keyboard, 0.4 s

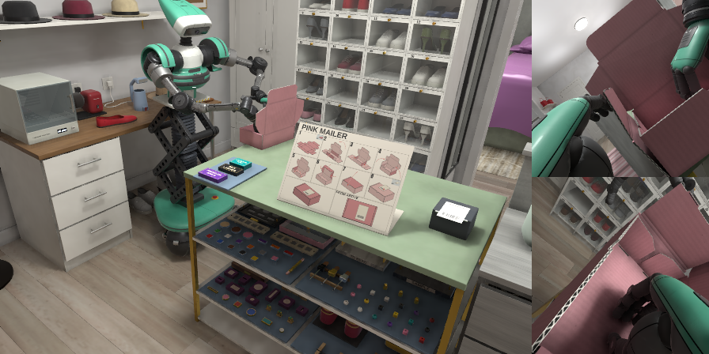R 2 727 1921, 13 99 -7, 64 -3 77, 19, tips 13 31 122, 20 63 124, 4 68 125, -13 68 122, -27 70 109. L 66 666 2110, 40 76 -52, -45 65 61, 96, tips 15 23 117, 20 -116 118, 4 -117 119, -13 -117 116, -28 -113 96. Base. Camera 1594, 1 44 90, 100 -3 0

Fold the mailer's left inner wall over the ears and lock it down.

R> z7 L> a9 s7 q1
